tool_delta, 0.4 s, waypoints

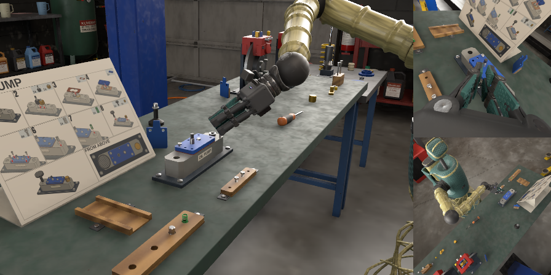R 36 333 979, -80 58 -17, -20 1 98, 10. Camera 453, 0 36 93, 100 0 0

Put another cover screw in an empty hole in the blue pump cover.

R528556529493500504490
